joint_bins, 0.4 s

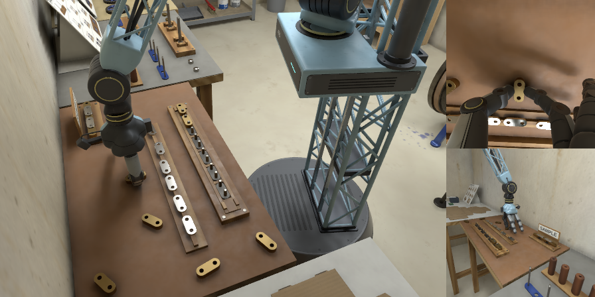R joints -46 45 -20 109 27 30 78, 597 316 24, 0 -1 -100, 35 -94 1, 17, tips 0 -25 176, 30 120 161, 0 16 178, -30 119 161. Torso joints 536. Camera 404 949 672, -4 -74 -67, -100 6 -1

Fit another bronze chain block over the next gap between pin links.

132 107 134 146 110 125 94 4 128 128 128 128 119 134 128 128 128 128 119 133 128
